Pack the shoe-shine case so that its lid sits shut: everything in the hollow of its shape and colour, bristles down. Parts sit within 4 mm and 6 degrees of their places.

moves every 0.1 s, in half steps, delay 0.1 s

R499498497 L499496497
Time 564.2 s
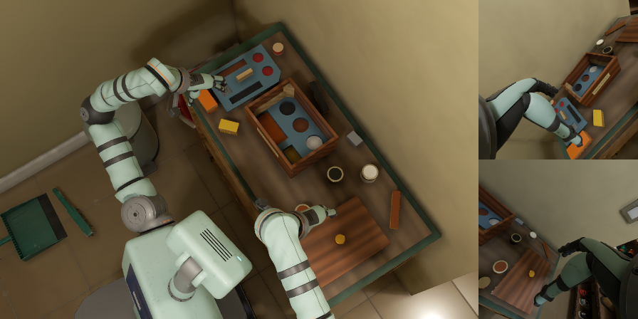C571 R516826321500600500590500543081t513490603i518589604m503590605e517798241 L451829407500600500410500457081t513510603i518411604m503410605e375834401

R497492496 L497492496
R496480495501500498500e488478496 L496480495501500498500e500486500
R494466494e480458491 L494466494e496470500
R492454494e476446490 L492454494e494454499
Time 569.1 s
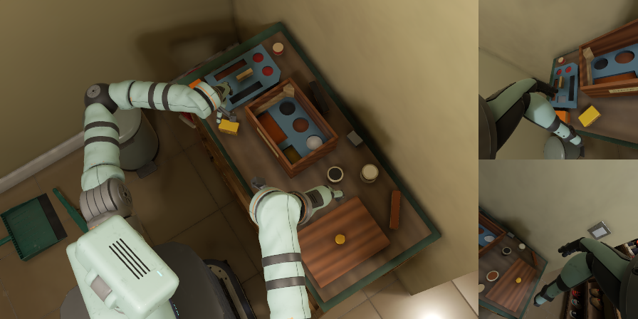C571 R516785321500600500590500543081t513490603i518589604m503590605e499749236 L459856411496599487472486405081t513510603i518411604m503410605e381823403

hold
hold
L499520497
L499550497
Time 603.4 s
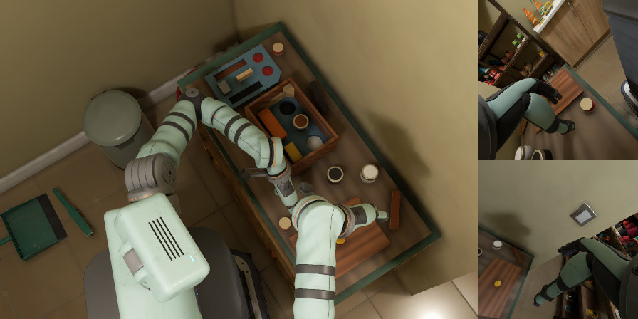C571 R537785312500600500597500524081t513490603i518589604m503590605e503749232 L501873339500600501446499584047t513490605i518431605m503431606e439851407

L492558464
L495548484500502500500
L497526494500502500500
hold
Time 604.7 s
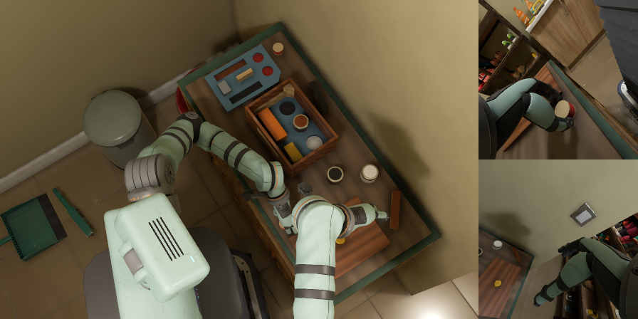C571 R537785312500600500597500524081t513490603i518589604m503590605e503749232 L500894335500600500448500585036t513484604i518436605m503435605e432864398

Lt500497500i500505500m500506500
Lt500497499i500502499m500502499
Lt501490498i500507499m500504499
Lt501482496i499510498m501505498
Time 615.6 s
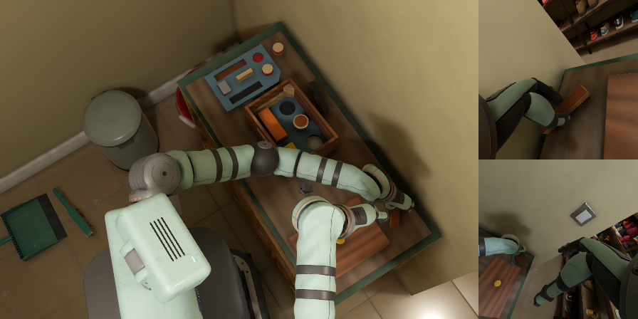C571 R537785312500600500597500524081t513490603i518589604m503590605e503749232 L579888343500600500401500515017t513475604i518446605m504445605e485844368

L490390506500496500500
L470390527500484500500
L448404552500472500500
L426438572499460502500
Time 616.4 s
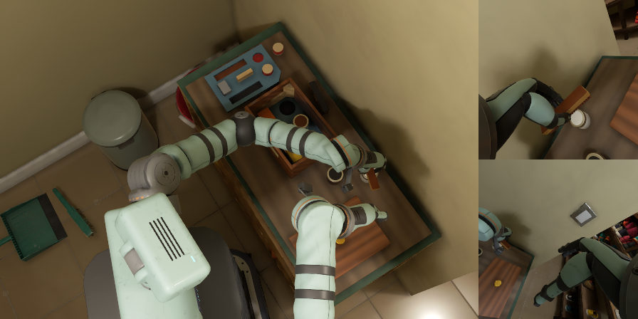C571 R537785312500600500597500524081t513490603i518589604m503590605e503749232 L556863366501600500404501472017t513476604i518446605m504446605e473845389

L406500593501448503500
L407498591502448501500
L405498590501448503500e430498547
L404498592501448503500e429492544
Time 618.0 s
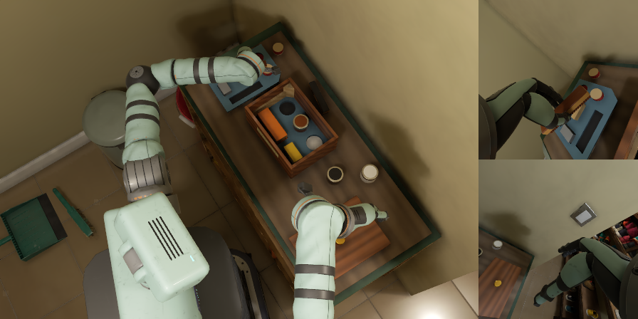C571 R537785312500600500597500524081t513490603i518589604m503590605e503749232 L471863450500600499532499405017t513476604i518446605m504446605e404827418

L428540568502460501500e478522491
L448562547502472501500
L471574525502484501500e500556482
L485570510e506556480
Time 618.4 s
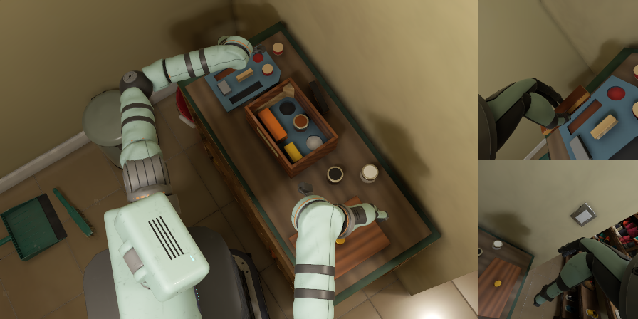C571 R537785313500600500597500524081t513490603i518589604m503590605e503749232 L460876461500600499551499414017t513476604i518446605m504446605e401835415

L493556501
L496530495
L497508496
hold
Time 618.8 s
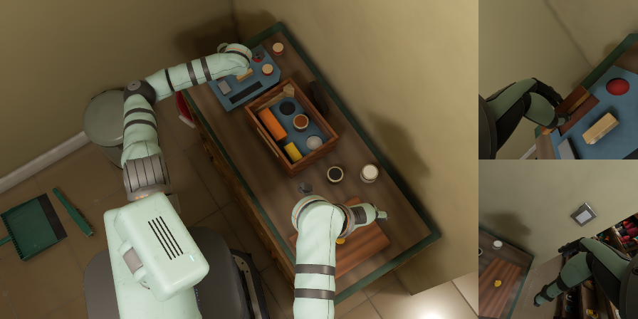C571 R537785312500600500597500524081t513490603i518589604m503590605e503749232 L459884461500600500552500415017t513476604i518446605m504446605e402840413

hold
L498514499m500506498
L498530499501500498500
L499528497
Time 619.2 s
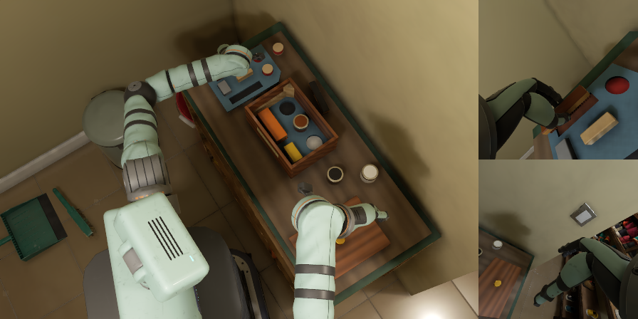C571 R537785312500600500597500524081t513490603i518589604m503590605e503749232 L459887462500600500552500415017t513476604i518446605m503446605e402841413

L499522497
L498514499
L496510498
L497506496
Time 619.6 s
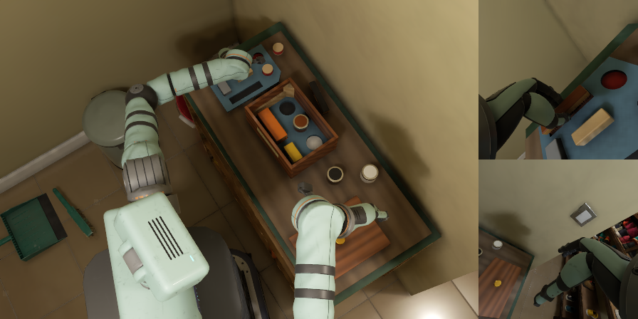C571 R537785312500600500597500524081t513490603i518589604m503590605e503749232 L459892462501600500552500414017t513476604i518446605m503446605e402843412

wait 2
Lt502487496i500509497m500504499
Lt500495499i500503499m500501500
Lt500501500i500499500m500499500
Lt500501500i500499500m500499500
Lt500502500i500498500m500498500
Lt500502500i500498500m500498500
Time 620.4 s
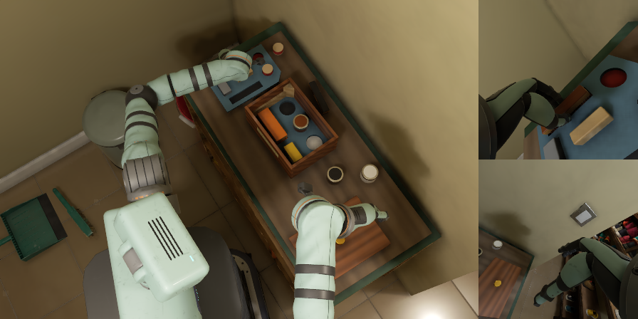C571 R537785312500600500597500524081t513490603i518589604m503590605e503749232 L459893462501600500552500414021t513478604i518444605m503444605e402844411

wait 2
L499492497i500499500m500499500
L499472497t500501500
L506452501t500503500i500497500m500497500
L537454515500506500500t500508500i500492500m500492500
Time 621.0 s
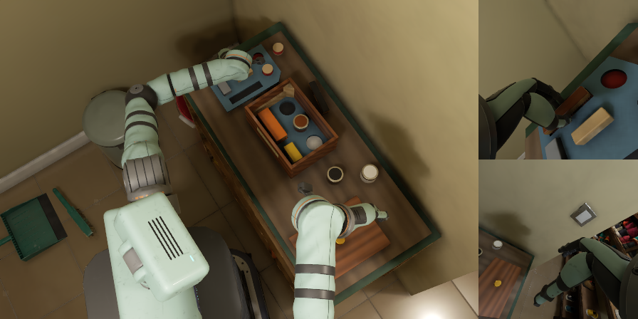C571 R537785312500600500597500524081t513490603i518589604m503590605e503749232 L459891462501600500552500414024t513479604i518442605m503442605e402843412

L574464530500514500500t500511500i500489500m500489500
L597478540500520500500
L606490543502522501500t500505500
L606494543502520501500
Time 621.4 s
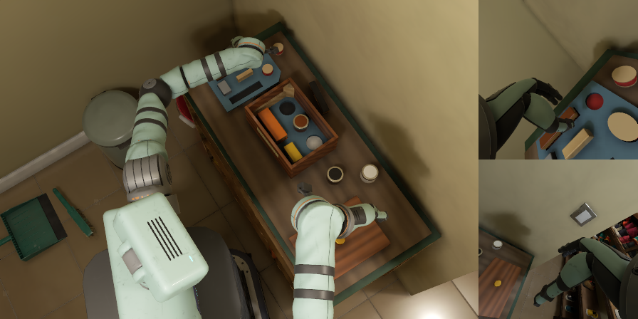C571 R537785312500600500597500524081t513490603i518589604m503590605e503749232 L477884469500600499542499409045t513489604i518432605m503431605e422841415

L598496541501520498500
L576494531501516498500
L552494521503512499500
L528496508
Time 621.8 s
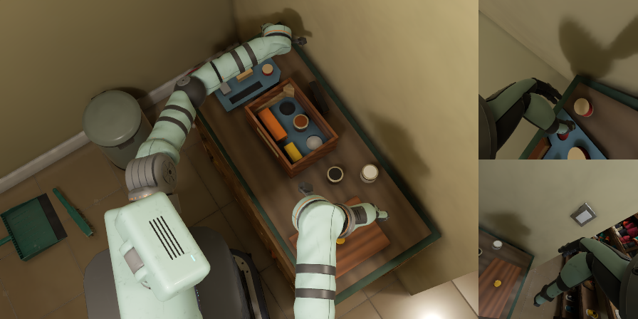C571 R537785313500600500597500524081t513490603i518589604m503590605e503749232 L495884477499600499531499405047t513490604i518431605m503431605e439838414

hold
hold
hold
L497516496
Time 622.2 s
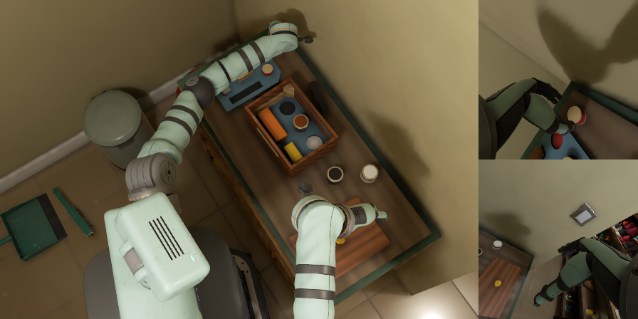C571 R537785312500600500597500524081t513490603i518589604m503590605e503749232 L498884479500600500529500404047t513491604i518431605m503431605e443837413

L499536497t500497500i500503500m500503500
L499544497t500496500i500502500m500501500
L497538496t500489499i500506499m500503499
L497522496t500497500i500502500m500501500
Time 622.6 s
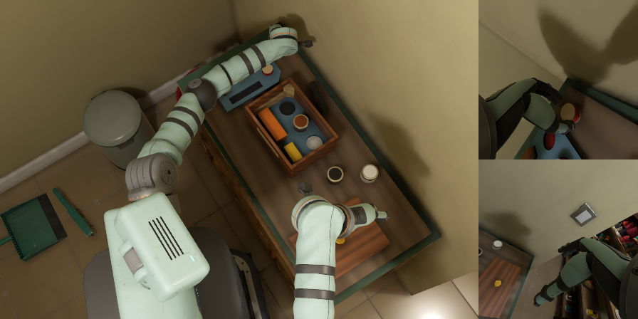C571 R537785312500600500597500524081t513490603i518589604m503590605e503749232 L498891479500600500529500404044t513489604i518433605m503432605e445839411

Lt500501500i500500501m500501500
Li500498501
Lt500499500i500503500m500502500
Lt500496500i500506499m500508500
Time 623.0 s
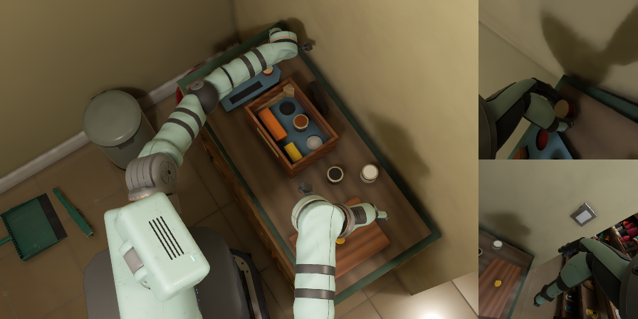C571 R537785312500600500597500524081t513490603i518589604m503590605e503749232 L498894479500600500529500404040t513486604i518434606m503433605e445840411

Lm500511500
Lt500496500i500505500m500505500
Lt500497500i500504500m500505500
Lt500501500i500504500m500499500
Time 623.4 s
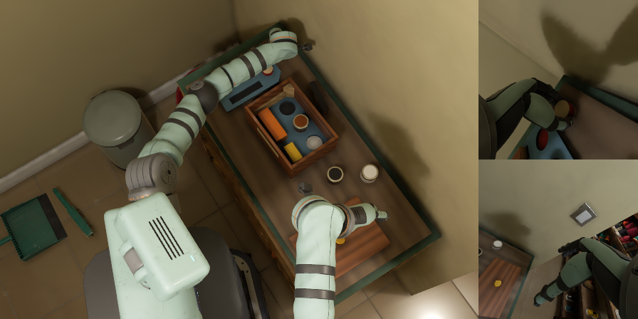C571 R537785312500600500597500524081t513490603i518589604m503590605e503749232 L498894479500600500529500404030t513483604i518440605m503441605e445840411

Lt500494499i500502499m500503499
Lt501486497i499506498m500505498
L497492496t502480495i499509498m501507498
L497472496i499510498
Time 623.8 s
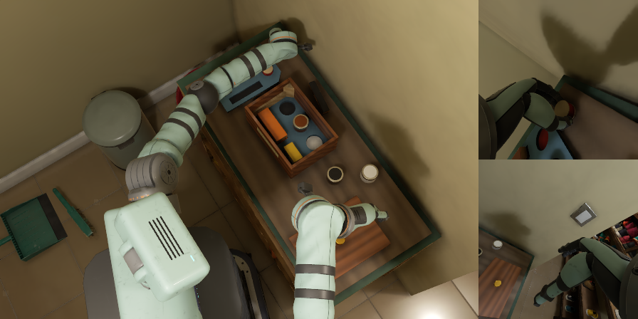C571 R537785312500600500597500524081t513490603i518589604m503590605e503749232 L498894479500600500529500404028t513481604i518441605m503442605e445840411

L491454495i500512498m501508498
L458454480i500512497
L423464466t501482496e392504524
L421478465
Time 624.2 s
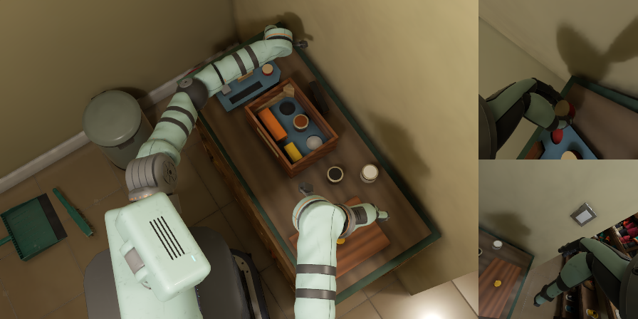C571 R537785312500600500597500524081t513490603i518589604m503590605e503749232 L490886475500600501529501404027t513481604i518442605m504442605e430840414

L440488473
L468494483
L490498493
hold
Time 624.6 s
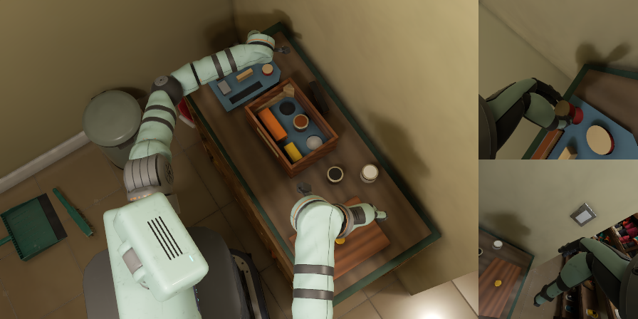C571 R537785312500600500597500524081t513490603i518589604m503590605e503749232 L482885471500600500528500404027t513482604i518442605m504442605e421840415

hold
L496512498
L496526500499500502500
L496526498
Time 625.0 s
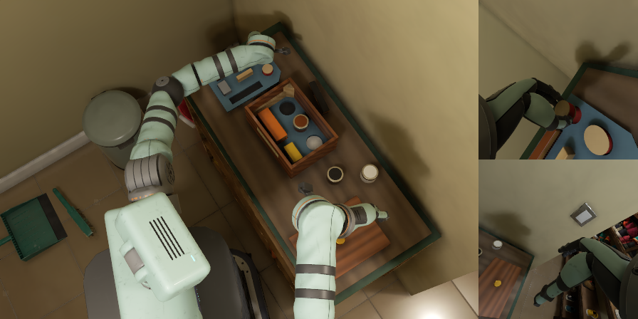C571 R537785312500600500597500524081t513490603i518589604m503590605e503749232 L482888472499600500529500404027t513482604i518442605m504442605e421840415

L499520497
L499516497
L499510497
L497504496
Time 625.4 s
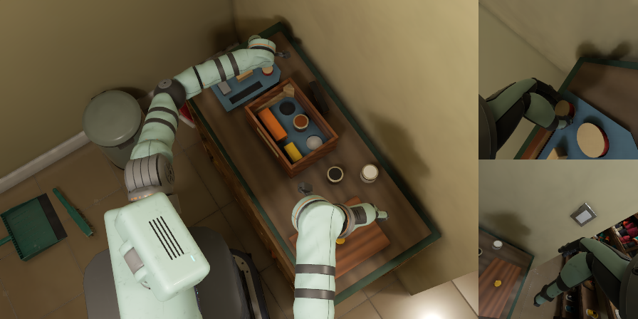C571 R537785312500600500597500524081t513490603i518589604m503590605e503749232 L482893472499600499529500404027t513482604i518442605m504442605e422842414

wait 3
Lt501486497i499508498m500505498
Lt500495499i500503499m500502499
Lt500501500i500499500m500499500
Lt500501500i500499500m500499500
Lt500502500i500498500m500498500
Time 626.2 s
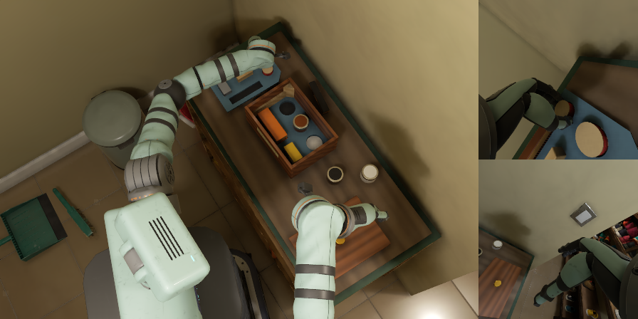C571 R537785312500600500597500524081t513490603i518589604m503590605e503749232 L482893472499600499529500404031t513484605i518440605m504441605e422843414

Lt500502500i500498500m500498500
Lt500504500i500496500m500494500
Lt500502500m500495500
hold
Lm500499500
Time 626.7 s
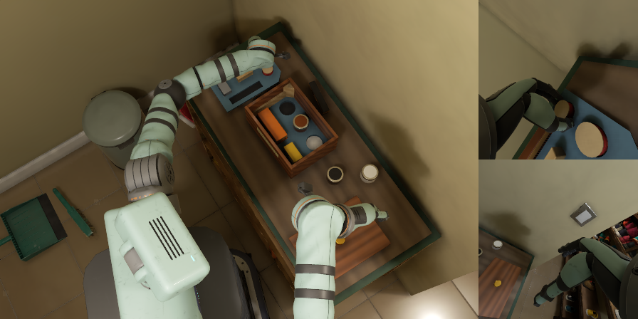C571 R537785312500600500597500524081t513490603i518589604m503590605e503749232 L482893472499600499529500404038t513486605i518436605m503435606e422843414

L498492499
L498472499i499500500
L500446496t500502500i499497500m500498500
L507416488500504500500t500508500i500492500m500492500
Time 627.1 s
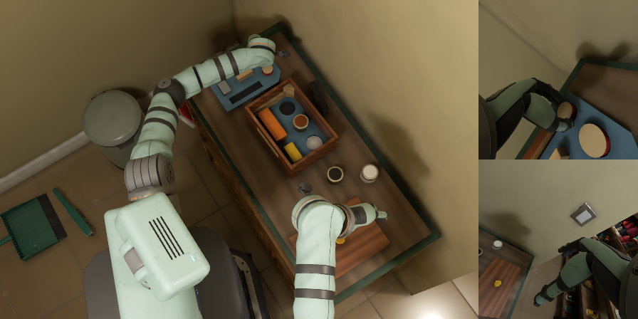C571 R537785312500600500597500524081t513490603i518589604m503590605e503749232 L482888472499600500529500404039t513487605i518435605m503435606e421841415

L515396476500512500500t500513500i500486500m500487500
L537406447499526502500t500517500i500483500m500483500
L561432419499540506500t500518498i500484499m500482499e515482506
L574464403499548506500t500512498i500489499
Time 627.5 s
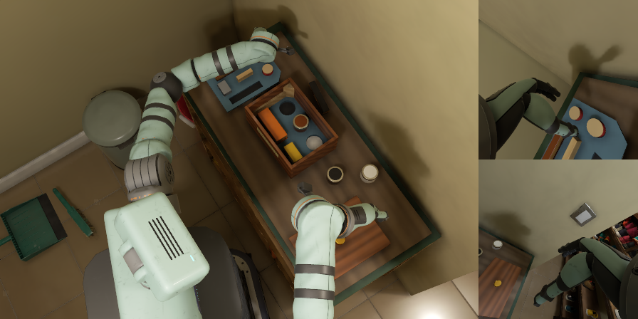C571 R537785312500600500597500524081t513490603i518589604m503590605e503749232 L488871464498600500514500401069t513501605i518419606m503420606e421836417

L579488397499552506500i500494499
L581496394499554506500m500498500
L582498392500554504500
L580498391500554504500
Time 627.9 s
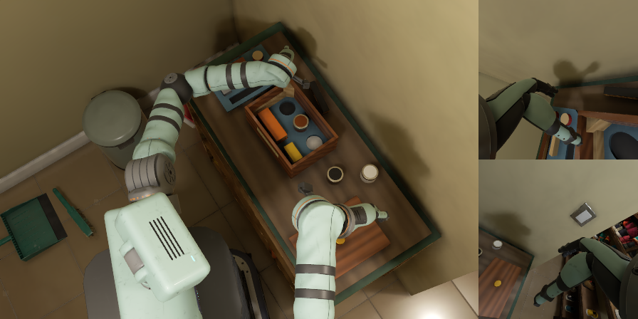C571 R537785312500600500597500524081t513490603i518589604m503590605e503749232 L508868439493600503470501405081t513510603i518411604m503410605e430838415

L580498391502556505500
L582498392502556505500
L582498392503554504500
L581498389503554504500
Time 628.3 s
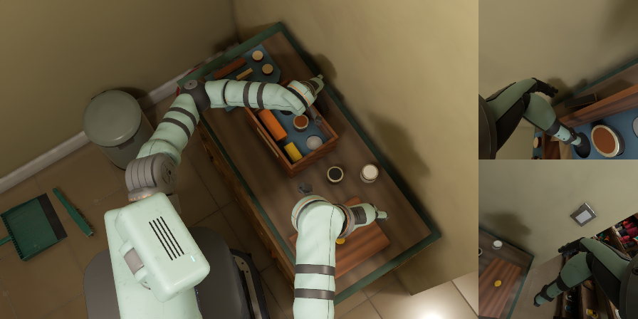C571 R537785312500600500597500524081t513490603i518589604m503590605e503749232 L524868419490599508438500421081t513510603i518411604m503410605e440841412

L581498389503556504500
L581496389504556502500
L580498391504554502500
L580500391504554500500
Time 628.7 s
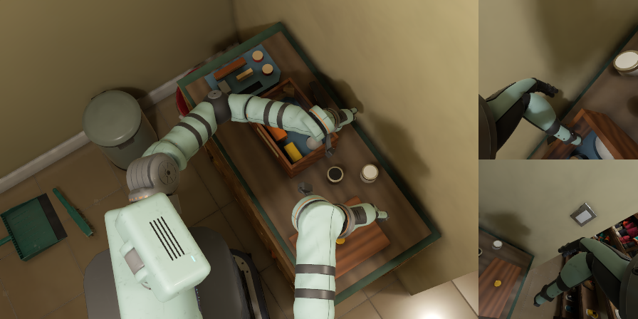C571 R537785312500600500597500524081t513490603i518589604m503590605e503749232 L545868393492598515410499457081t513510603i518411604m503410605e459843402

L577502393504554500500
L568520405503548499500
L558538420503540499500
L537548447503526499500
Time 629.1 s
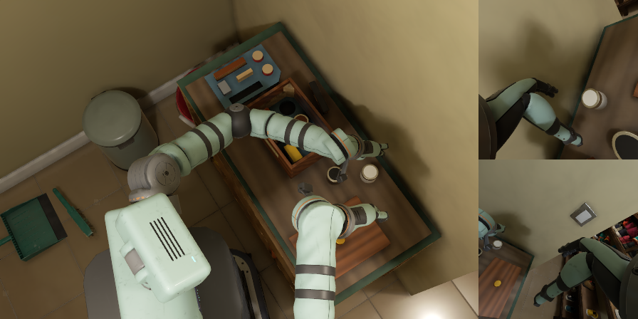C571 R537785312500600500597500524081t513490603i518589604m503590605e503749232 L560873373497598520400499491081t513510603i518411604m503410605e471844392

L516548474501514498500
L503530490
hold
hold
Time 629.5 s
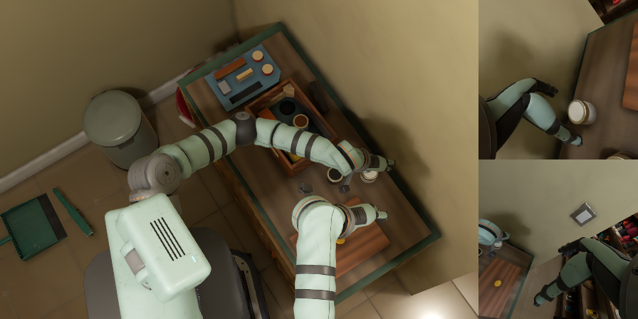C571 R537785312500600500597500524081t513490603i518589604m503590605e503749232 L563880370499598521400500497081t513510603i518411604m503410605e472846389

hold
L499498497
Li499500500m500504500
Li498500500m500524497
Li496500500m501545481
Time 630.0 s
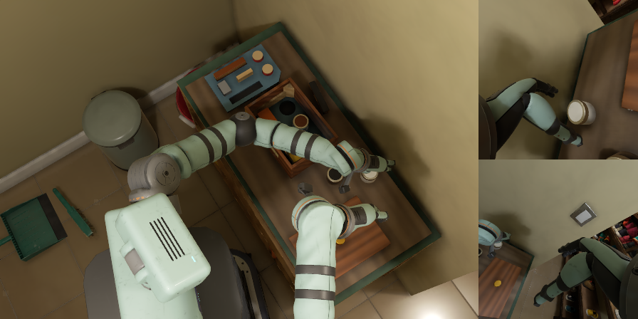C571 R537785312500600500597500524081t513490603i518589604m503590605e503749232 L563880370499598521400500497081t513510603i518411604m503411605e472846389

Li496500500m501545466
Lm501528462
hold
hold
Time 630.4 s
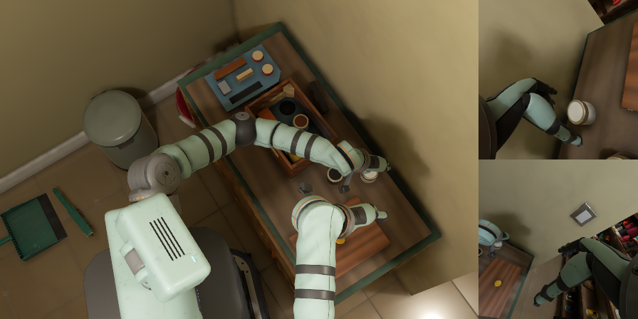C571 R537785312500600500597500524081t513490603i518589604m503590605e503749232 L563880370499598521400500497062t513510603i514411604m504461574e472846389

Lm501501496
hold
hold
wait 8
L498516499t500490501i500505501
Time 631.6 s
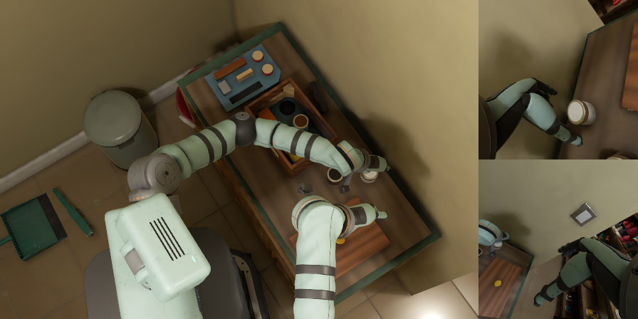C571 R537785312500600500597500524081t513490603i518589604m503590605e503749232 L563880370499598521400500497060t513510603i513412604m506464562e472846389

L498536499t500487501i500511501
L498542499t500491501i500512501
L498540499t500492500i500509499
L498524499t500489500i500508499
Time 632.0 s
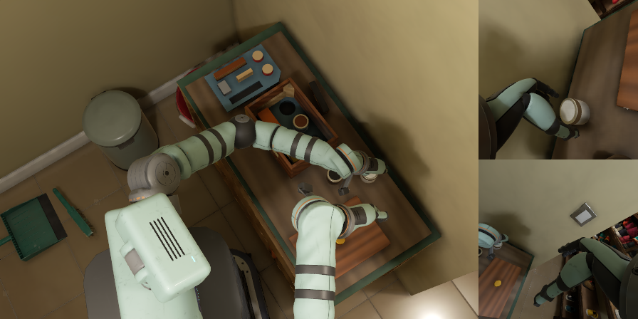C571 R537785312500600500597500524081t513490603i518589604m503590605e503749232 L563888370499598521400500497043t513499604i513424606m506464562e470850388

Lt500486500i500510499
Lt500498500i500502500
Lt500495500i500506500m500500499
Lt500491499i500510499m500500497
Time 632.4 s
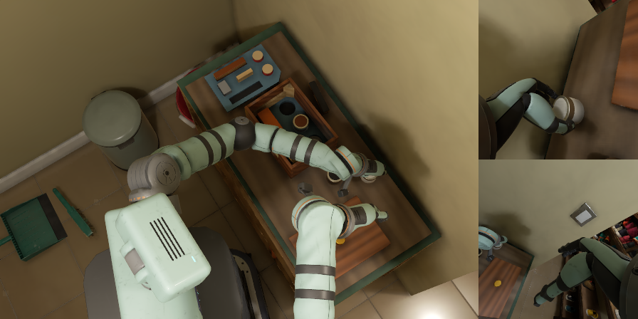C571 R537785312500600500597500524081t513490603i518589604m503590605e503749232 L563890370499598521400500497030t513490604i513431605m506464562e470850387

L498492499t501487499i501513499
L498472499i501511499m500500497
L496448498t501487498i501513498m500500497
L486418504
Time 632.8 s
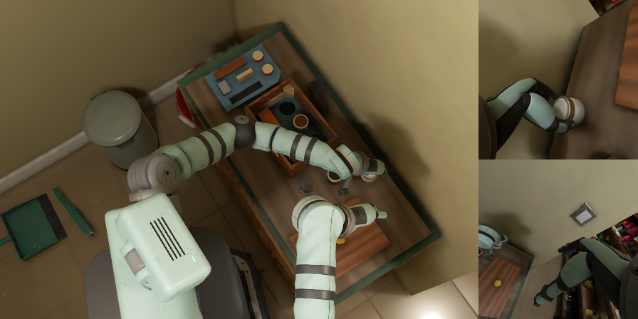C571 R537785312500600500597500524081t513490603i518589604m503590605e503749232 L563887371499598521400500497027t513488604i513434605m506463559e470849388

L471398516m500500497
L444406534e470466552
L420424553
L403444564500500500500m500500498
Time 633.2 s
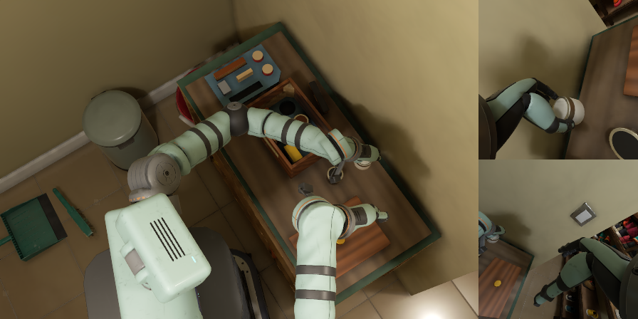C571 R537785312500600500597500524081t513490603i518589604m503590605e503749232 L554868376500598521400501498027t513488604i513434605m506463556e467843396

L396464567
L399476567
L406484561t500487498m500499499
L429502544
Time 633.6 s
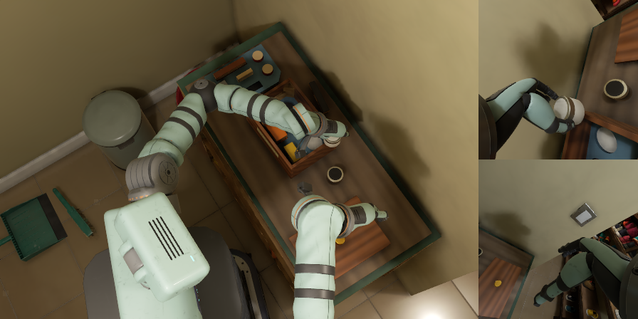C571 R537785313500600500597500524081t513490603i518589604m503590605e503749232 L530861392501598521400501498027t513488604i513434605m506463554e442837413

L454516528
L477512513
hold
hold
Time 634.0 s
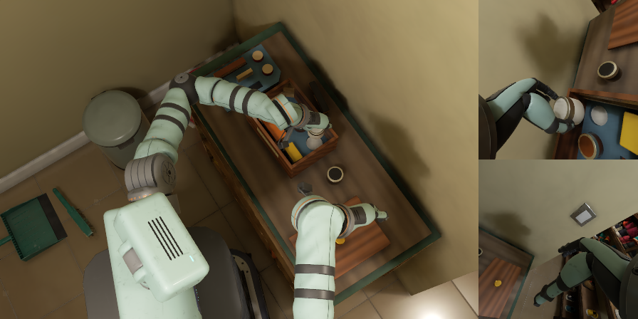C571 R537785312500600500597500524081t513490603i518589604m503590605e503749232 L524863396500598521400501498028t513488604i513434605m506462553e434836415

L497498496
L496500498
L496518498
L498538499500502500500
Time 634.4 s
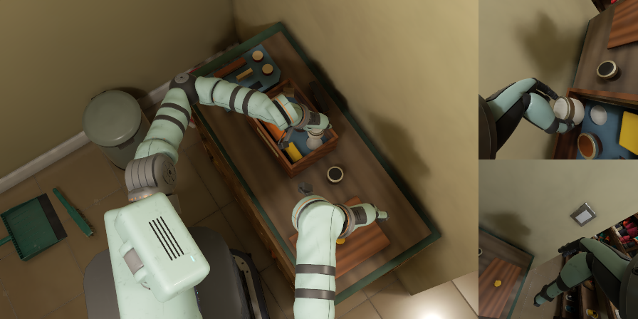C571 R537785312500600500597500524081t513490603i518589604m503590605e503749232 L524866396500598521400500497028t513488604i513434605m506462553e434837415

L499554497
L499562497500500500500
L499562497
L498558499
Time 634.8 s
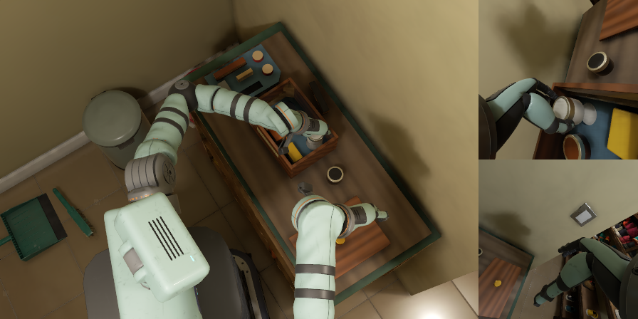C571 R537785312500600500597500524081t513490603i518589604m503590605e503749232 L524880396500598520400500498028t513488604i513434605m506462553e431844412

L496542498
L497524496
L499516497
L499514497
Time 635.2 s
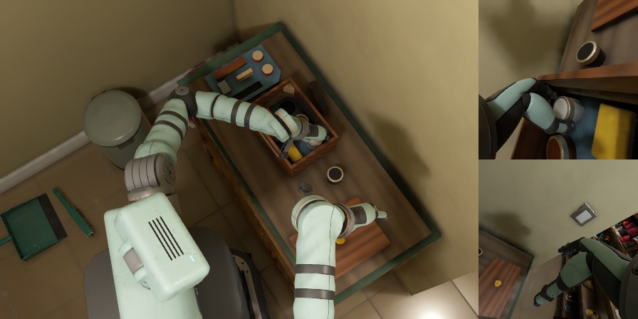C571 R537785312500600500597500524081t513490603i518589604m503590605e503749232 L524887396500598520400500498028t513488604i513434605m506462553e430848410

hold
L498498499
L498498499
hold
Lt500490499i501509499
Lt500497500i500503500
Lt500501500i500499500
Lt500501500i500499500
Lt500502500i500498500
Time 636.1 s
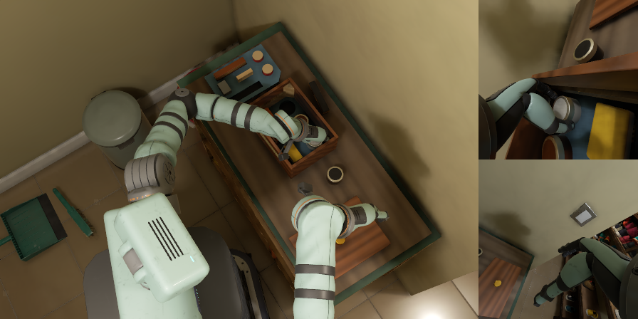C571 R537785312500600500597500524081t513490603i518589604m503590605e503749232 L524889396500598520400500498030t512490604i512432605m506462553e430849410

Lt500502500i500498500
Lt500504500i500497500
Lt500503500m500500501
Lm500501505
Lm500501506
L499492497m500501506
L499474497m500500504
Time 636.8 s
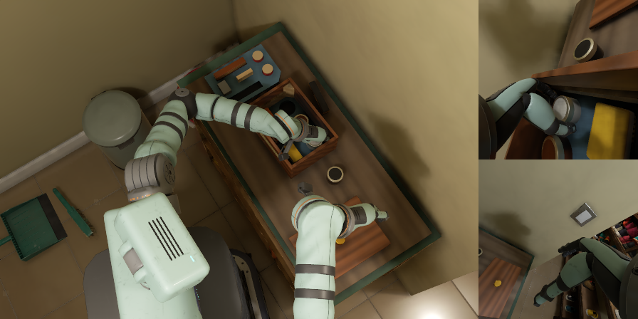C571 R537785312500600500597500524081t513490603i518589604m503590605e503749232 L524889396500598520400500498035t512494604i512429605m506464558e430849410

L498448499t500499500m500500503e507486508
L497420496
L501404489500504500500t500502500i500497500
L520426454500524500500t500504500i500495500
